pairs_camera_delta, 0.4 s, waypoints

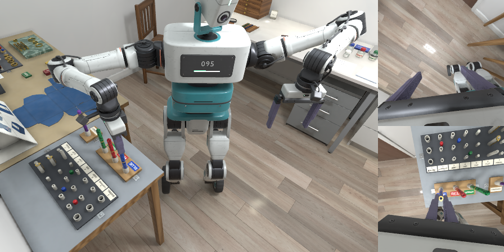R -254 83 848, -3 71 71, -54 -61 58, 15. L 367 -8 857, -4 70 71, -100 1 -6, 128. Base. Camera 831, 4 -70 -71

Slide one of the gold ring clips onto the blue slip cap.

R: position x=+0 y=+0 z=+0 rotation rx=+0.2 ry=+0.0 rz=+0.4 grip=+14 | L: position x=+0 y=+0 z=-1 | base forward=+0 left=+0 turn_left=+0.0
